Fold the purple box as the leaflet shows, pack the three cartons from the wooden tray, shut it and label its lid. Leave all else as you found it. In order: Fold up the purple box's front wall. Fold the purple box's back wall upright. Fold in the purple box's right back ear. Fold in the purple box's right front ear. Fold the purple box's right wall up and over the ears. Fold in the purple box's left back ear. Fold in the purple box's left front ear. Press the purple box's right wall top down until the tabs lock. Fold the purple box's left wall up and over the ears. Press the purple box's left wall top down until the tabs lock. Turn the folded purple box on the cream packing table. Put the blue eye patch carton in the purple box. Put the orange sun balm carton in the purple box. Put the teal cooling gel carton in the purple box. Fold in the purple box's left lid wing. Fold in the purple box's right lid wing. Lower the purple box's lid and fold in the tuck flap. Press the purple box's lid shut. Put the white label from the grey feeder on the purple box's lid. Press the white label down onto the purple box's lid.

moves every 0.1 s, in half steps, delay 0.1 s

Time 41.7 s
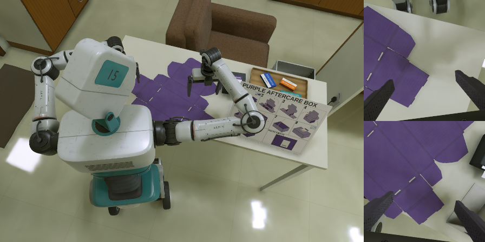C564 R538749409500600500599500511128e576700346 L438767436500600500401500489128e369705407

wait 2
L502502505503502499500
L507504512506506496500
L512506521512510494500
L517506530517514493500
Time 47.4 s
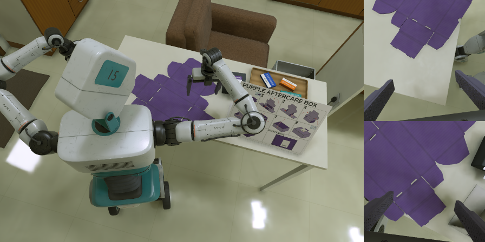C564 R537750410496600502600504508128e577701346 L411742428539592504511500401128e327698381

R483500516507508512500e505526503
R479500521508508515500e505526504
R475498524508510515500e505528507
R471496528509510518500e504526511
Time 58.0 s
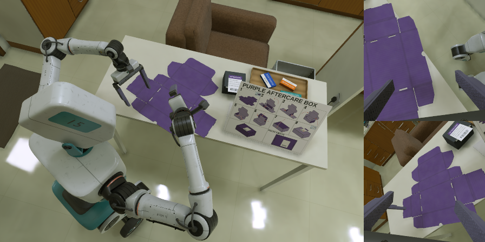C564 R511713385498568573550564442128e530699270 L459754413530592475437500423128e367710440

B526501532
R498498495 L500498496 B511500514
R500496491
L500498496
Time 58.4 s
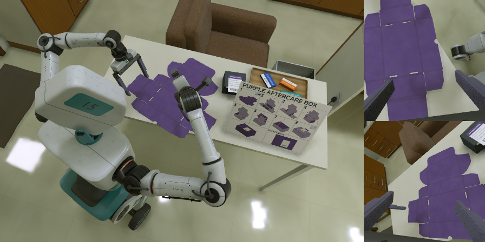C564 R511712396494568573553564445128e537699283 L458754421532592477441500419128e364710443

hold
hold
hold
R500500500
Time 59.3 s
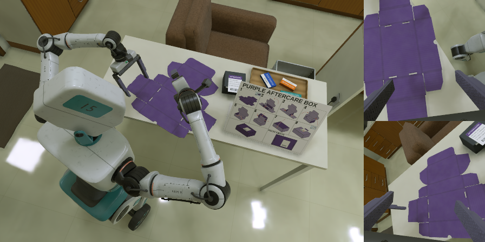C564 R511713396494568573552565444128e536699282 L458754421532592477441500419128e365711443

R463564484484538515500 L578538513494498490460
R451582481480548519500 L599546515491498487460
R448590479479552521500e476450535 L608552519489498486460
R449592477477554520500e471444546 L608552519489498486472
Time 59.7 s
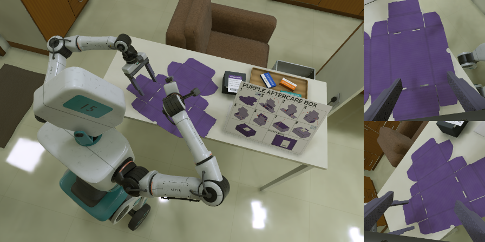C564 R501729392508577564524561424128e533691287 L477763424539588472442500419088e379718445

R449590477476554522500e469446560 L608552519492498485500
R449590477478554523500e467452568 L607552518492496485500
R449590477479554521500e466458575 L596560517494496486500
R448590479479552521500e463466582 L580568514494498488500
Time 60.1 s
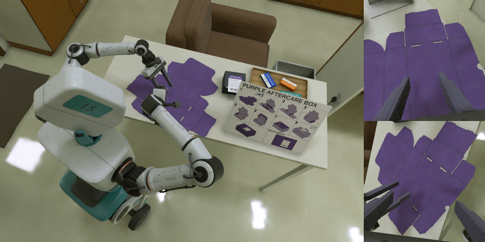C564 R490749387517588544480546414128e525680302 L501775428548581466443499418060e396728443

R450592485481546520500e466480584 L548572510497498492500
R454592493485538517500e471492584 L520568505
R467576504490524511500 L505548503
R479556512 L500526500
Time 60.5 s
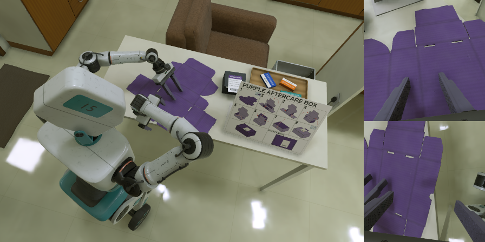C564 R480769384517595525448531420128e518677320 L510789430552578464443500418060e401736441

R491530509499502502500
hold
R502500501 L500524500501500503500
R502500501
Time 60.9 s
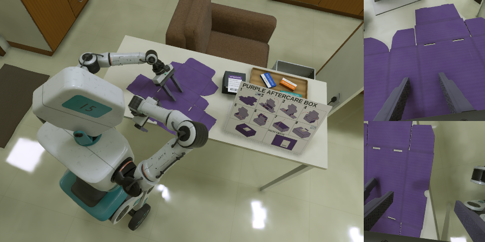C564 R478775385517596524446529421128e517678324 L509789430553577464443500418060e400736441

hold
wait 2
R504500502
R505502503
hold
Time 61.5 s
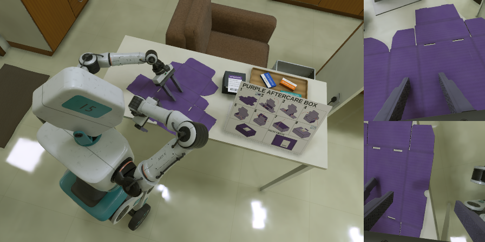C564 R478774385517596524446530421128e517678324 L509789430553577464443500418060e400736441

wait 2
L498522499
L495522496
L484522479
L473522460
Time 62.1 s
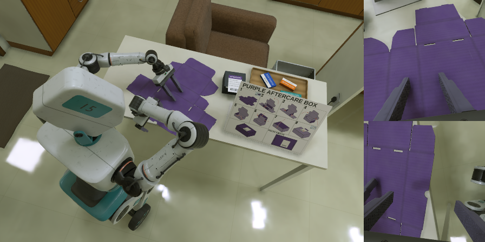C564 R478775386517596524446529421128e518678324 L509789429553577464444501417060e398736442

L464522447
L460522445
L466518455
R498502504 L475512470
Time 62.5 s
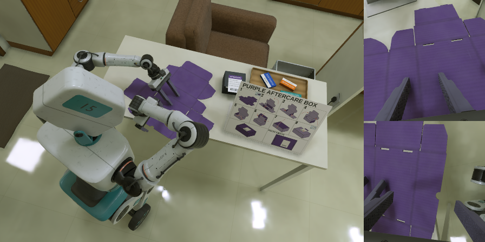C564 R478775386517596524446529421128e518678324 L503789420553577465444501417059e391735444

R484510510 L476500495
R468518520 L474490516
R462522524 L474486532
R465520523 L475492533
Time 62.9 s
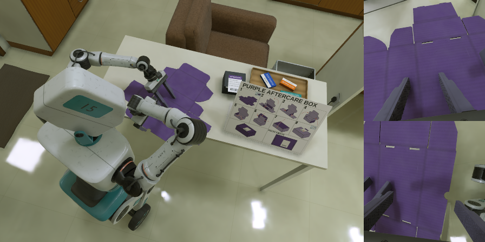C564 R474777389517596524446529421128e513678331 L498788421552578464444500417060e387734445

R479512512 L486498520
R494504504 L495500506
hold
hold
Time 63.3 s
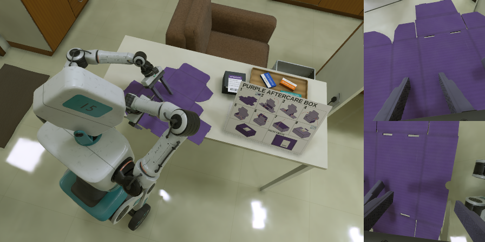C564 R470780391517596524446529421128e511679335 L495787424552578464443500418060e385734445

hold
hold
hold
R498500499
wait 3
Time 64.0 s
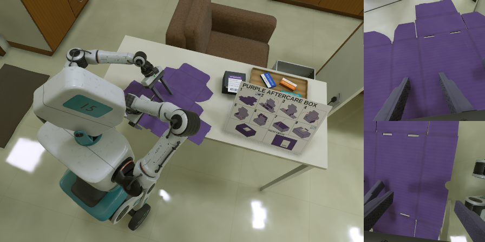C564 R469780391517596524446529421128e511679335 L495787424552578464443500418060e385734445

R504534506500498500500 L500520500500498500500
R509564513e495520533 L500538500e497510501
R512560517 L500532500
R515538520 L499532502
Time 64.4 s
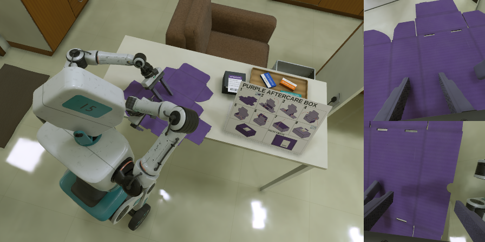C564 R471789393517596524447529421128e510682340 L495789424553577464444500417060e385735445

R515518520 L499534502
R514502518
R510492511
R507488508
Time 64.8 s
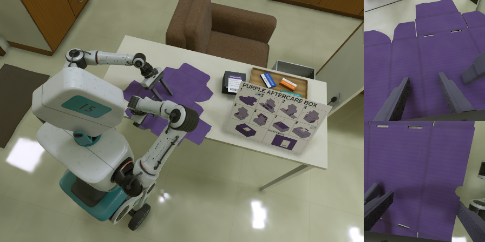C564 R473791396516596524447529421128e511684341 L495789424553577464444500417060e385735445

R506480510
R508472511
R509466513
R511462514
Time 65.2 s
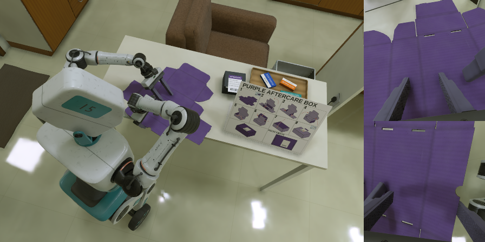C564 R473786396516596524447529420128e512683339 L495789424554576464444500417060e385735445

R515460520
R517460524 L497534501503500504500
R520464527498500504500 L497534501500500500500
R523468531493500505500 L497532501497500496500
